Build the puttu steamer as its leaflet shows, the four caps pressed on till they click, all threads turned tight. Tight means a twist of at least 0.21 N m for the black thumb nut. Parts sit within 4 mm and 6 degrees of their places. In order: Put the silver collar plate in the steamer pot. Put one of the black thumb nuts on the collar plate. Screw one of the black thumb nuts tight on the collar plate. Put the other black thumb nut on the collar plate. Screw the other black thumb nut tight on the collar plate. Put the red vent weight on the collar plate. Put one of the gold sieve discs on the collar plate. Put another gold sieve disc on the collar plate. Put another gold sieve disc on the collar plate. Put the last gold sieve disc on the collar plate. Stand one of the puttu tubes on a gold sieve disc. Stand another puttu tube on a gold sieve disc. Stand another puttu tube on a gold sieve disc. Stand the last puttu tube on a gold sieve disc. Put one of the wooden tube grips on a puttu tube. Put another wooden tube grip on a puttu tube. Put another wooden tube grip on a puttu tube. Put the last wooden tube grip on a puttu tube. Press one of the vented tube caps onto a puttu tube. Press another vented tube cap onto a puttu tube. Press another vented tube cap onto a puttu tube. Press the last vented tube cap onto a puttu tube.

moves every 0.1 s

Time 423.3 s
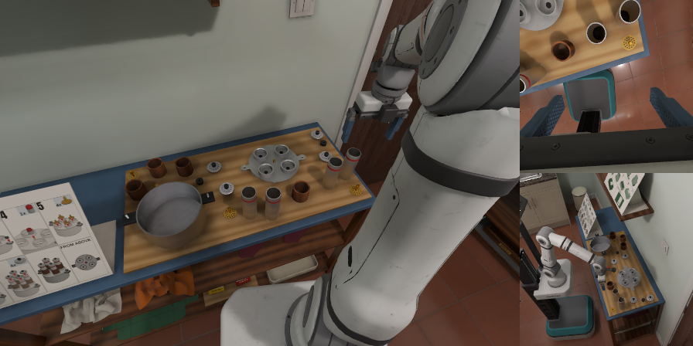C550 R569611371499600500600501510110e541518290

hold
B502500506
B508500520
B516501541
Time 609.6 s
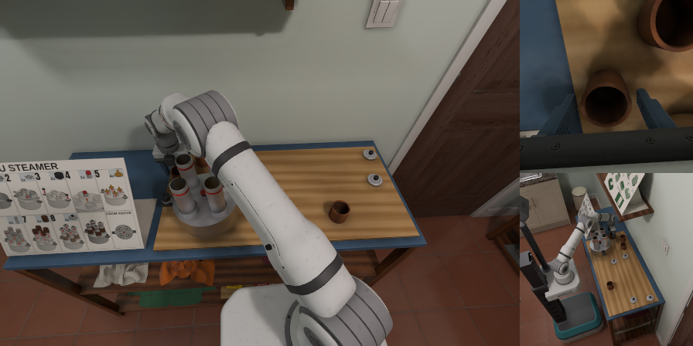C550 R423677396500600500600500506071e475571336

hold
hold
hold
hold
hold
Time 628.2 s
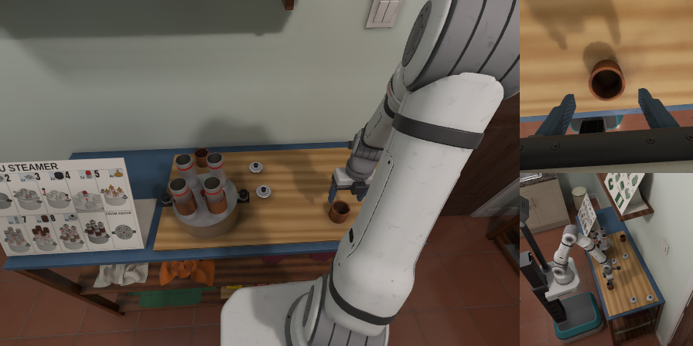C550 R565663356500600499600500505080e549526310

R500516500
hold
hold
R500500500
hold
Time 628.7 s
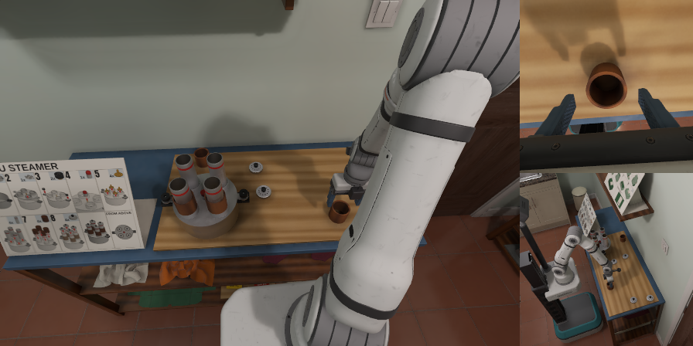C550 R565667356500600500600500505080e550528314

R500504500
R500509500
R500515500
R500518500
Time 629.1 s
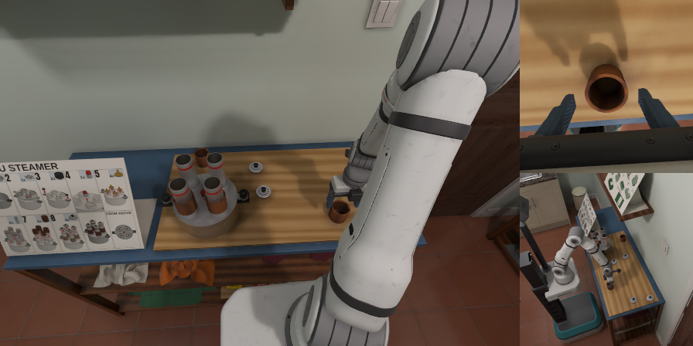C550 R565670356500600499600500505080e551529317

R500518500
R500515500
R500510500
R500505500
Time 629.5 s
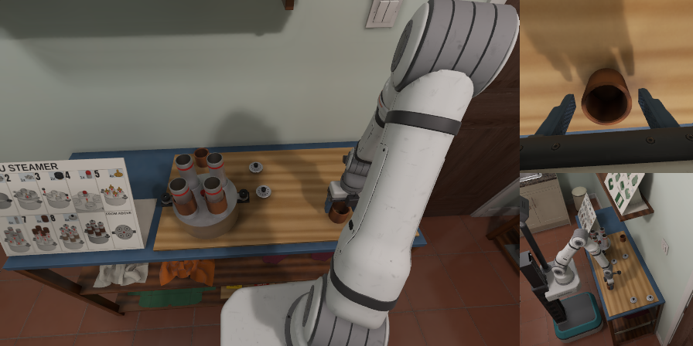C550 R565677356500600499600500505080e553533322

hold
hold
R500499500500500500466
hold
hold
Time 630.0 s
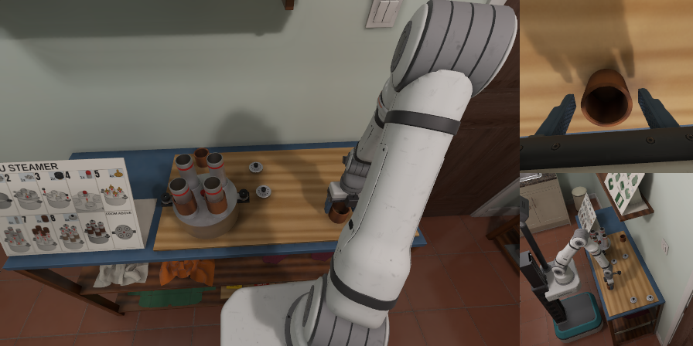C550 R565677356500600500600500505076e553533322

hold
hold
hold
hold
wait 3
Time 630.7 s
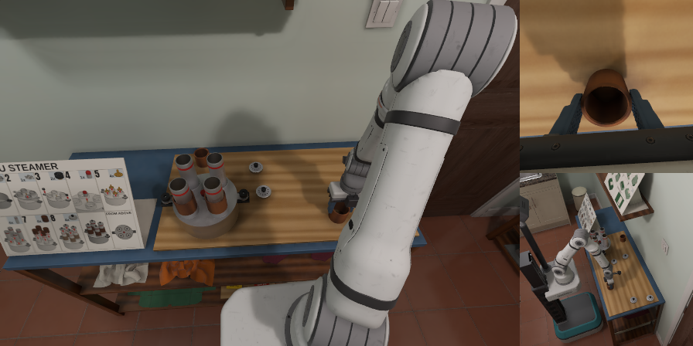C550 R565677356500600500600500505058e553533322

R500483500
R500465500
R500448500
R500443499
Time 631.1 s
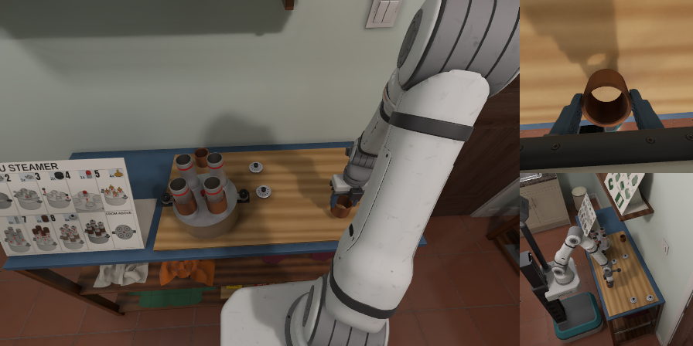C550 R565665356500600500600500505058e549527312

R501440500
R499441500
R493442501
R484446503
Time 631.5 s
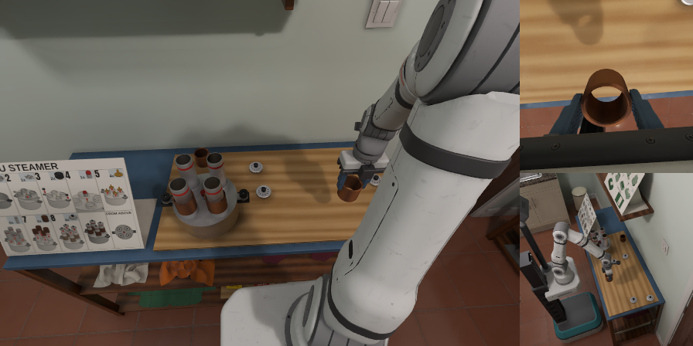C550 R564641356500600500600500506058e542519293

R470454505
R458463506
R449474508500500500500
R444483508
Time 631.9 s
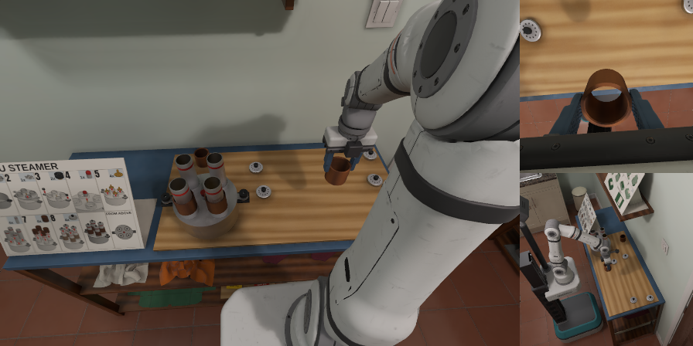C550 R549626358500600500600500506058e536516282

R442489509
R441492509
R441493509
R441493509
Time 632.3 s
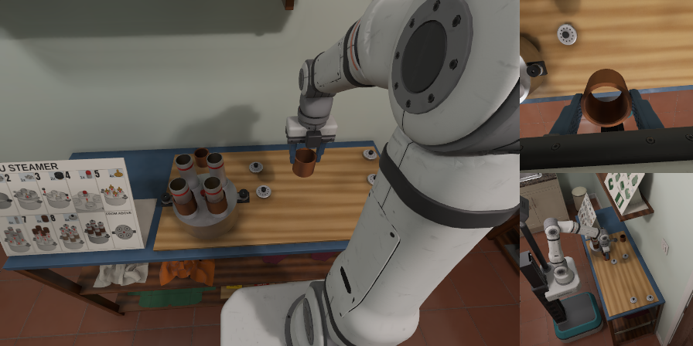C550 R529622361501600500600500506058e532516282

R441493509
R440494509
R440494509
R440494509
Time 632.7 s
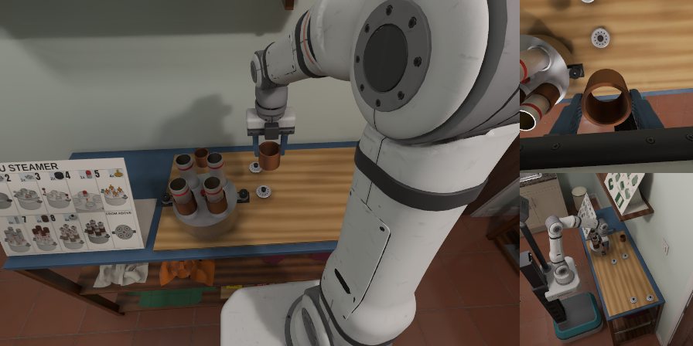C550 R502618365500600500600500506058e527517287

R441493509
R441494509
R441494509
R440494509
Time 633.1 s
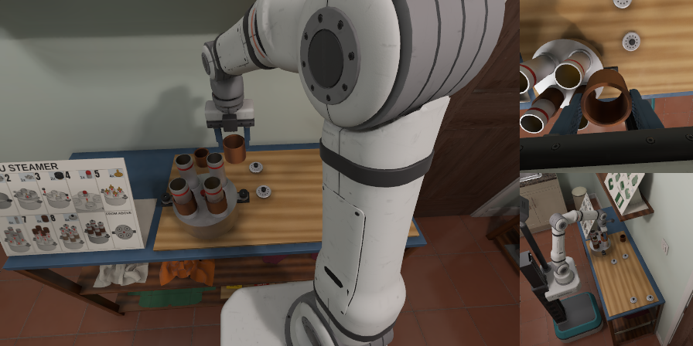C550 R479615368500600499600500506058e519519294

R441493509
R441494509
R443496508
R447499507
